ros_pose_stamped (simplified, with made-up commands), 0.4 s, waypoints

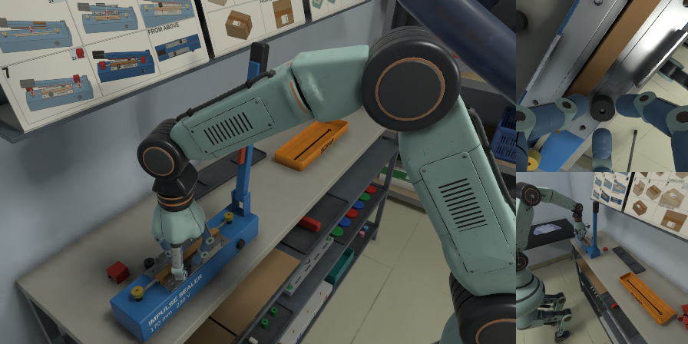R 449 163 932, 0 0 -100, -100 -9 0, 28, tips 0 -22 147, 19 11 146, -19 11 147. Base. Camera 51 498 1489, 47 -68 -57, -82 -58 1
pose: {position: {x: 0.4490, y: 0.1625, z: 0.9321}, orientation: {x: 0.739, y: -0.674, z: -0.001, w: 0.001}}
gripper: {position: 0.0278}
thumb: {thumb_x: 0.0000, thumb_y: -0.0216, thumb_z: 0.1468}
index: {index_x: 0.0187, index_y: 0.0111, index_z: 0.1463}
middle: {middle_x: -0.0194, middle_y: 0.0111, middle_z: 0.1466}
base: {forward: 0.0000, left: 0.0000, turn_left: 0.000}

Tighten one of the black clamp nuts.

pose: {position: {x: 0.4489, y: 0.1626, z: 0.9269}, orientation: {x: 0.739, y: -0.674, z: -0.001, w: 0.002}}
gripper: {position: 0.0170}
thumb: {thumb_x: 0.0000, thumb_y: -0.0143, thumb_z: 0.1457}
index: {index_x: 0.0125, index_y: 0.0072, index_z: 0.1449}
middle: {middle_x: -0.0120, middle_y: 0.0071, middle_z: 0.1451}
